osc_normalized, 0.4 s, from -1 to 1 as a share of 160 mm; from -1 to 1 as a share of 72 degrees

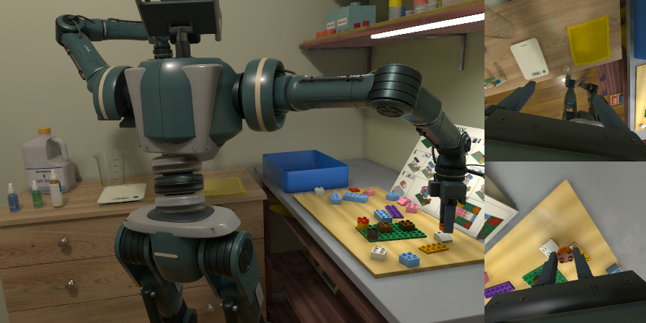R 127 -648 69, -1 0 -100, -100 -8 1, 30. L 380 260 402, 0 0 -100, 0 -100 0, 110. Base. Camera -897 -471 465, 92 32 -23, 32 -95 -4

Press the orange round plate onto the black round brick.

[-0.007, 0.546, 0.051, 0.002, -0.002, 0.134, 0.98, 0.000, 0.000, 0.000, 0.000, 0.000, 0.000, -1.00, 0.000, 0.000, 0.000]
